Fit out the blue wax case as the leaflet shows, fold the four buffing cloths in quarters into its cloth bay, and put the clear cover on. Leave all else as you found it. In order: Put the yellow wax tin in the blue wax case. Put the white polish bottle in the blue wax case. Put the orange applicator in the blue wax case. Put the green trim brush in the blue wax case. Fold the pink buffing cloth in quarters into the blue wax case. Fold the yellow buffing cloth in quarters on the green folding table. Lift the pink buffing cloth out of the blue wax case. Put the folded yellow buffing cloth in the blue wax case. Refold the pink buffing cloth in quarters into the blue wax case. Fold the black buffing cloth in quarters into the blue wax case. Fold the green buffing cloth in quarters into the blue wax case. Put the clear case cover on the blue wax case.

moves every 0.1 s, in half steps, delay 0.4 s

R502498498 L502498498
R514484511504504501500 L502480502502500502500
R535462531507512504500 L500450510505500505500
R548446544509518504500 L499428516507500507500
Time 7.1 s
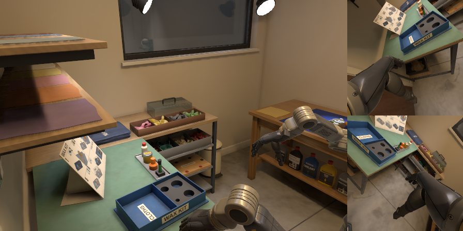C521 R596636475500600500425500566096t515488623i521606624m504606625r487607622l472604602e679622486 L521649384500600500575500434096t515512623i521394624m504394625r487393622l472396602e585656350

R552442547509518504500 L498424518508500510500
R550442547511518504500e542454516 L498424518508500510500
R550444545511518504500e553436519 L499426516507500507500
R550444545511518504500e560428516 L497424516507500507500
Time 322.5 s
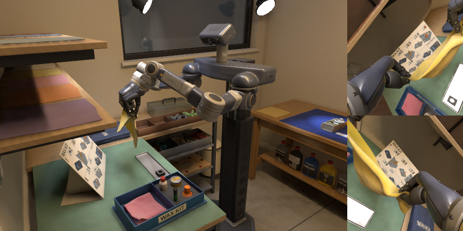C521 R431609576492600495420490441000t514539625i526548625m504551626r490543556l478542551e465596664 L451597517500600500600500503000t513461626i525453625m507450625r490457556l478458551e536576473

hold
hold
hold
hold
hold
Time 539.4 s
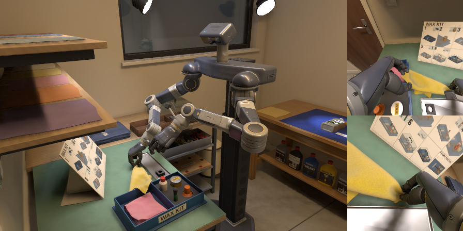C521 R441689552500600500402500480001t515537626i525552626m506552627r490540566l478539559e462623635 L476636502461587532563499578030t515476624i524431626m507430625r490460566l479461560e575602459

Rt503528489i496487495r500500497
Rm497487493r500500497l500500498
Rr500500497l500500498
Rr500500497l500500498
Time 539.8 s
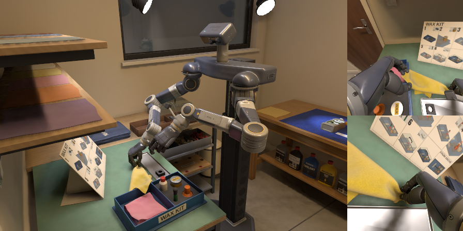C521 R441689552500600500402500481000t515538626i524551626m509552627r490540564l479540557e462623635 L476636502461587532563499578030t515476624i524431626m507430625r490460566l479461560e575602459

Rl500501498
Rr500501497l500501498
Rl500501498
Rl500501498
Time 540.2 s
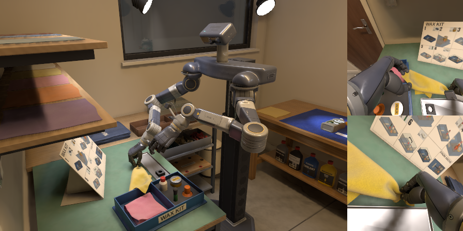C521 R441689552500600500402500480000t514539626i525550625m502550626r490540559l479540553e462623635 L476636502461587532563499578030t515476624i524431626m507430625r490460566l479461560e575602459

Rr500501499
Rl500501499
Rr500502499
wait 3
Rr499501500
hold
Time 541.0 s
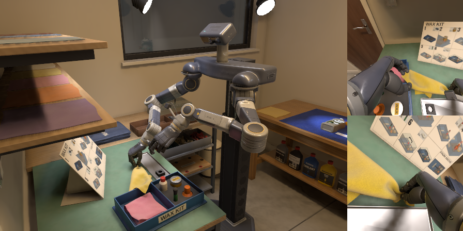C521 R441689552500600500402500480000t514539626i525550625m502550626r490543556l478542551e462623635 L476636502461587532563499578030t515476624i524431626m507430625r490460566l479461560e575602459

R499500504
hold
R502500502
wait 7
R500484500
R498466498
R496446497e484474497
R497432495e480466496
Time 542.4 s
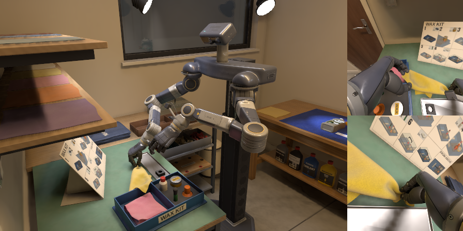C521 R441689552500600500402500480000t514539626i525550625m502550626r490543556l478542551e462623635 L476636502461587532563499578030t515476624i524431626m507430625r490460566l479461560e575602459

R495426495e483466495
R495426495e485468495
R495426495500498500500e485468495
R496428497e484466497
